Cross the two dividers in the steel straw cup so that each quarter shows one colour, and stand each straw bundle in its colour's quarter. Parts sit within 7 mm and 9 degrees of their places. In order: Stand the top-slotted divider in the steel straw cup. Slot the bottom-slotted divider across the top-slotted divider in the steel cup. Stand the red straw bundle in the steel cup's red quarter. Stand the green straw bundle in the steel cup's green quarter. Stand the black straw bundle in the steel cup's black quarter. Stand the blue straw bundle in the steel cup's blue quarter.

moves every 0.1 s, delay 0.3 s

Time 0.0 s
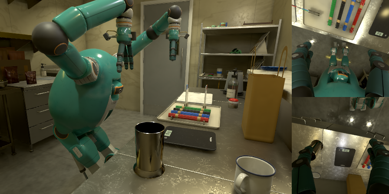C514 R481511431500600500516500599126t500425646i512574647m488574647e433489387 L540503508500600500485500401126t500575645i512426647m488426647e515462576

hold
R500497500 L500496500
R499490500500500499500e496488501 L499488500500500499500e504499500
R498481500e490476502 L497479500e505495500
R498474501500500499500e485464505 L498472500500500499500e501487498
R498471501500500499500e481457509 L498471501500500499500e498484496
R498471501e477454511 L498470500e494482496
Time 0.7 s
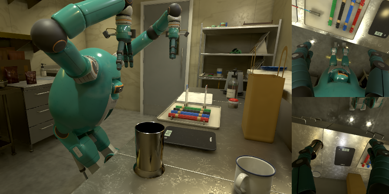C514 R481507431501600500516499599126t500425646i512574647m488574647e432487387 L540499508501600500485500401126t500575645i512426647m488426647e516462576

R499475501e475453514 L499475500e493482496
R499481500e475453516 L500481500e492483497
R500483500e473450520 L500483500500500500500e491484496
R501483500e473444527 L501483500e489486494
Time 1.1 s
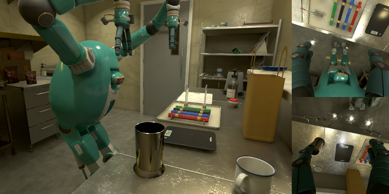C514 R480495432502600500516500599126t500425646i512574647m488574647e424469391 L539486508502600499486500401126t500575645i512426647m488426647e515454575

R503488500500500501500e478441533 L503490500500500501500e488489492
R504497500501500502500e488454530 L505501499500500502500e492497492
R505503500e497478517 L505508499500500502500e499505495
hold
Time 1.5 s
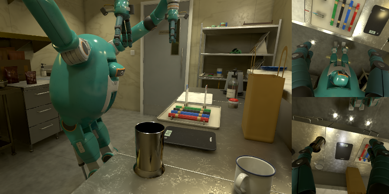C514 R480487432502600500516500599126t500425646i512574647m488574647e413446401 L539478508502600499485500401126t500575645i512426647m488426647e510447572

L501499499
R498497500 L498495500500500499500
hold
B500500497
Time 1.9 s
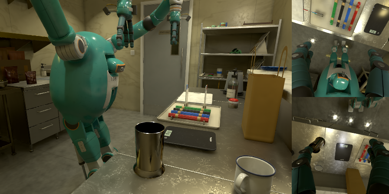C514 R482488431500600501516499599126t500425646i512574647m488574647e411433409 L541481508500600500486500401126t500575645i512426647m488426647e509448570

B501498488
B501496477
B502494465
R499500499500500500500 B502493454
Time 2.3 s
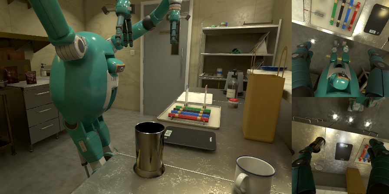C514 R481487431501600501517499599126t500425646i512574647m488574647e410434409 L540480507500600500485500401126t500575645i512426647m488426647e509447570

B503491445
R500499500 B503490438
B503489431
B504488426
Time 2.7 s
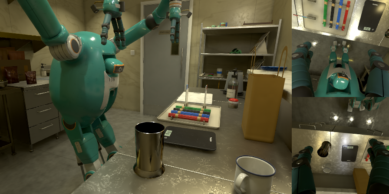C514 R470487422500600501528499596126t500425646i512574647m488574647e399434408 L538480490500600500473500404126t500575645i512426647m488426647e513447559

B504487423
B504487422
B503488422
B503488425
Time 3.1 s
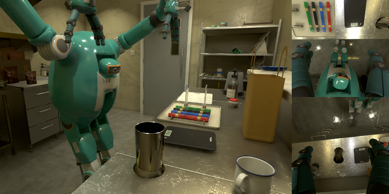C514 R448487409501600500548499588126t500425646i512574647m488574647e376434410 L529480461500600500454500411126t500575645i512426647m488426647e519447535

B503489430
B503490436
B503491443
B503492452
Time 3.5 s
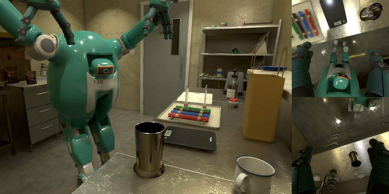C514 R421487401501600500567499575126t500425646i512574647m488574647e351434418 L512480433500600500434500424126t500575645i512426647m488426647e519447506

B502494462
B501496473
B501497484
hold
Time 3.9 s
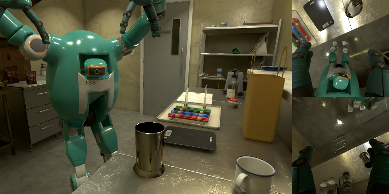C514 R401487398501600500578499563126t500425646i512574647m488574647e334434428 L496480415500600500423500436126t500575645i512426647m488426647e515447485

hold
hold
hold
hold
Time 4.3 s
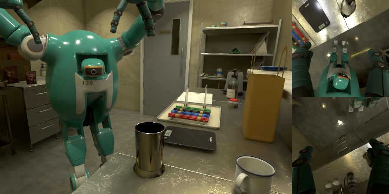C514 R396487398501600500580499559126t500425646i512574647m488574647e329434432 L491480412500600500420500439126t500575645i512426647m488426647e512447479

hold
hold
hold
R501500499501501500500 L499497503499497506500t500497500i500503500m500503500e506498506
R502501497503503499500e502503494 L497494506499494512500t500491500i500509500m500509500e511496512
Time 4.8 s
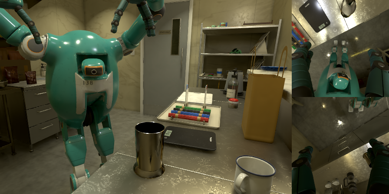C514 R396487398501600500580499560126t500425646i512574647m488574647e329434432 L492480412500600500421500439126t500575645i512426647m488426647e513447479

R505501495505506498500 L497490510499491517500t500494502i500503501m500503501
R507502493508508497500 L496486512499488521500t500488503i500509502m500509502
R510502490510510496500e508504485 L496479516499485527500t500498499i500504499m500504499
R511503488512512496500e509506482 L496474519500483532500t500493498i500507499m500507499
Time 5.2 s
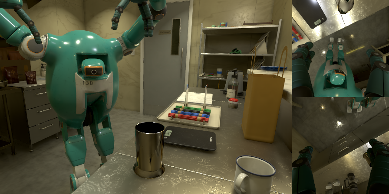C514 R397487398502600503582497557126t500425646i512574647m488574647e330434431 L490478413488599498425490435120t500569646i512432647m488432647e515446481

R510504488513513496500e511503487 L497470521502483534500t500495498i500504499m500504499
R511504488513514496500 L499470521504483535500t500495501i500504501m500504501
R511503488513514495500 L501470521507482534500t500503500i500502500m500502500
R511503488512513495500 L501471519509482534500t500496499i500508499m500508499
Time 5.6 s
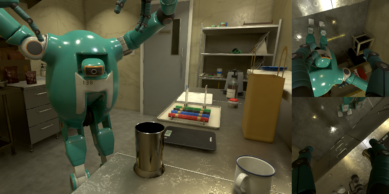C514 R401488393509598518590484541126t500425646i512574647m488574647e333435425 L488468420450586491452464420106t500562646i512438647m488438647e526450491

R510504488512513496500 L500479515511482533500t500498500i500501500m500501500
R510504489513513496500 L500486511512482532500t500487501i500508501m500508501
R511504488513513495500e504512485 L500493505514482532500t500496500i500504500m500504500
R511504488513513495500e502514485 L498499500515481531500t500492499i500507499m500507499
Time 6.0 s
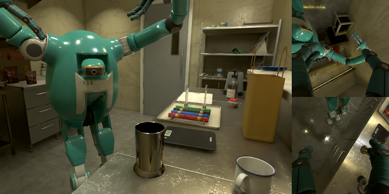C514 R406490389521592533594472518126t500425646i512574647m488574647e339436421 L487454429418553480497460408097t500559646i512445647m488445647e539458504

R509504488513514495500 L497503496516480530500t500499499i500499499m500499499
R510504489512514496500 L498507493516480529500t500493500i500506500m500506500
R511504489512513496500 L502506491515479529500t500502500i500503500m500503500
R511504489513513495500 L507503491515478529500t500495500i500509500m500509500
